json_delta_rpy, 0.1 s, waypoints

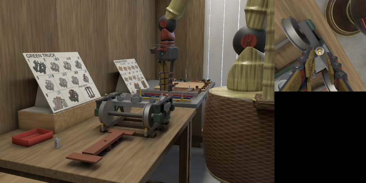R 373 -42 196, 0 1 -100, -87 50 1, 24. Base. Camera 62 1103 364, 37 -92 -16, -93 -37 -1

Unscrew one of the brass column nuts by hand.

{"arm": {"position": {"x": -0.6, "y": -2.4, "z": -5.4}, "rotation": {"roll": -0.8, "pitch": 0.0, "yaw": -0.1}}, "base": {"forward": 0.2, "left": -0.9, "turn_left": 0.0}}
